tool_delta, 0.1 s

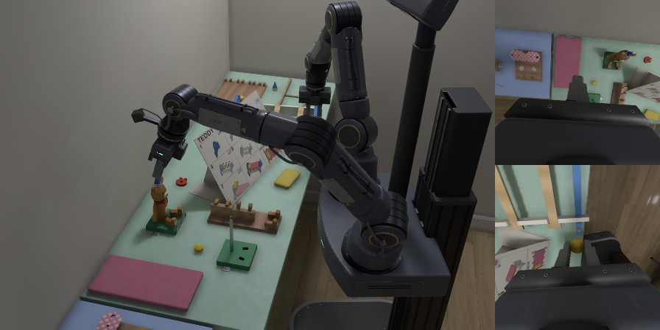R 241 1061 1839, 1 100 -1, 99 -1 -11, 26. L -223 839 1183, -33 94 9, 25 0 97, 0. Base. Camera 1191, 0 57 82, 100 0 0

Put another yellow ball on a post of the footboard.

R516505509501501503475 L500500500 B500500500
